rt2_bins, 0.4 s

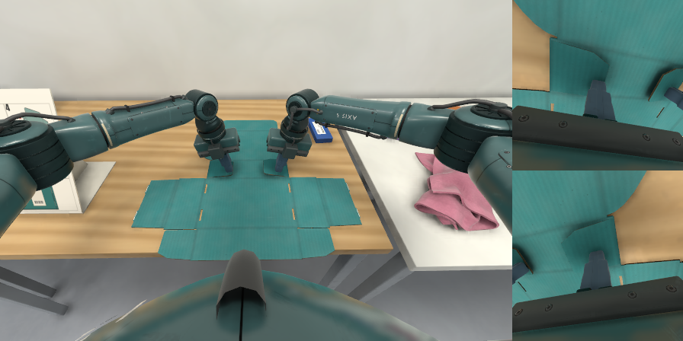R 551 -94 22, 1 19 -98, -4 -98 -19, 0. L 555 57 25, -1 -21 -98, -4 -98 21, 0. Base. Head -3 47. Camera 109 -4 477, 69 -3 -73, -5 -100 0

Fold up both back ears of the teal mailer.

0 128 127 137 127 128 128 255 128 130 138 129 128 128 255 128 128 128 128 128
